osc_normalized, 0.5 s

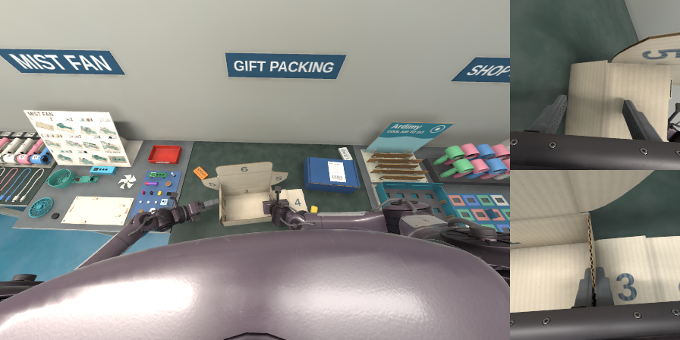R 394 -119 830, 57 1 -82, 1 -100 0, 2. L 384 162 886, 38 -77 -51, 1 -55 83, 76. Base. Head -6 60. Camera 119 -5 1638, 49 -5 -87, -10 -99 0

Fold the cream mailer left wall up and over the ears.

[0.000, -0.002, 0.000, 0.000, 0.000, 0.000, 1.00, 0.001, -0.262, 0.053, 0.164, -0.002, 0.002, -0.39, 0.000, 0.000, 0.000, 0.000, 0.000]
